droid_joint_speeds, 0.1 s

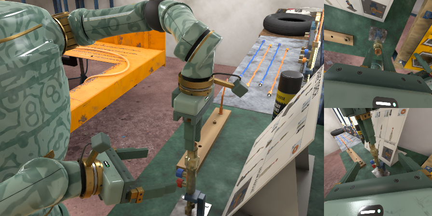R joints 68 47 -80 120 -164 26 -139, 496 -22 209, 55 79 -26, 82 -57 0, 110. L joints 109 15 -100 73 138 -106 90, 539 73 231, -1 -1 -100, 0 -100 1, 27. Torso joints 373. Base. Camera 719 -432 602, -39 78 -48, 90 44 -1

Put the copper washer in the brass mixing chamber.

[0.00, 0.01, 0.00, 0.01, -0.01, 0.00, 0.00, 0.00, 0.00, 0.00, 0.00, 0.01, 0.00, 0.00, 0.01, 0.71, 0.000, 0.000, 0.000, 0.00]
